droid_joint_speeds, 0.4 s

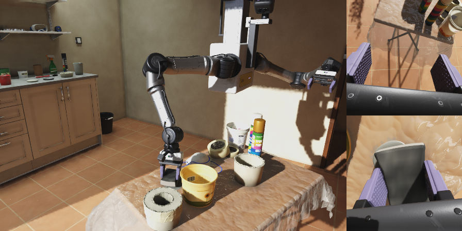R joints 78 124 -136 104 54 -27 -107, 25 -683 749, 10 -24 -96, -93 -37 0, 57. L joints 59 39 -49 111 107 -75 143, 466 80 1063, -14 -78 -60, -99 17 2, 94. Torso joints 312. Base. Camera 555 -1397 1308, -56 77 -31, 81 58 0

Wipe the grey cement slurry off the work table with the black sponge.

[0.16, -0.11, -0.18, -0.15, -0.01, 0.05, 0.03, 0.40, -0.02, 0.01, 0.00, 0.00, -0.01, 0.01, -0.01, 0.00, 0.008, 0.000, 0.000, 0.000]
